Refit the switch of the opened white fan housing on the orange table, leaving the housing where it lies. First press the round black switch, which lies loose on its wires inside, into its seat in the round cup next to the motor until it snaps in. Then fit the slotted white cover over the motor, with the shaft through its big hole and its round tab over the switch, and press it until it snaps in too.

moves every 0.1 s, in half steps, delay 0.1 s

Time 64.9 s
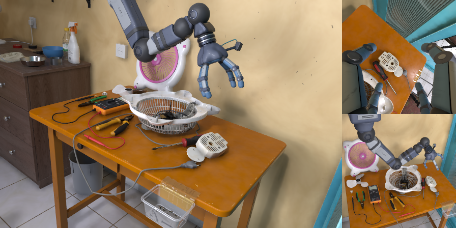C523 R552565465540587472433507426131t500426646i574500647m500573647r426500647e483549515

R500542500e500542500
R500540500e500542500
R500540500e500542500
R500542500e500542500
R500542500e500542500
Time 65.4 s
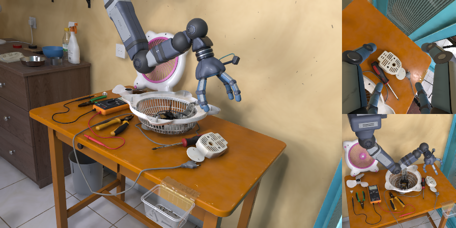C523 R552576465540587472433507426131t500426646i574500647m500573647r426500647e483560515

R500542500e500542500
R500542500e500542500
R500542500e500542500
R500538500e500540498
R500530500e505538497
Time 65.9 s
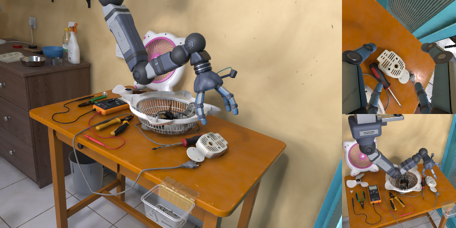C523 R552588465540587472433507426131t500426646i574500647m500573647r426500647e483572515

R500520500e505528497
R500514500e500516498
Re500506500
hold
hold
